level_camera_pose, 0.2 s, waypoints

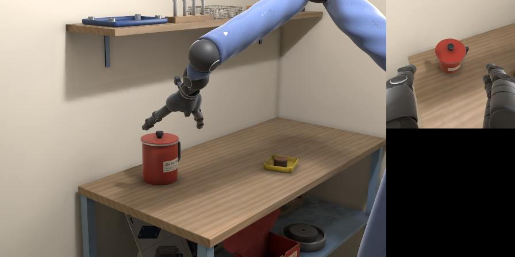R -59 459 1676, -27 71 66, 93 0 38, 152, tips 0 -92 177, 15 91 178, -15 91 178. Base. Camera 708, 0 27 96, 100 -1 0
R485615669473571566593500538152t500500500i500500500m500500500 B500500500

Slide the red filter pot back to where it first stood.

done
